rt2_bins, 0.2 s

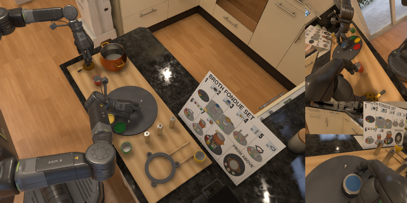R 553 -56 52, 27 31 -91, 77 -64 1, 70, tips 15 4 125, 24 89 125, 6 89 125, -10 40 66, -21 39 59. L 493 286 132, -11 1 -99, -7 100 2, 66, tips 15 -7 124, 23 -87 126, 6 -88 125, -10 -41 66, -21 -39 60. Base. Camera 310 -640 1074, 30 45 -84, 84 -55 0

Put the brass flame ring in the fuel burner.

0 128 128 128 128 128 128 68 128 128 128 128 128 128 128 128 128 128 128 128 128 128 128 135 143 128 125 118 123 82 128 128 128 128 128 128 128 128 128 128 128 128 128 128 128 128 128 128
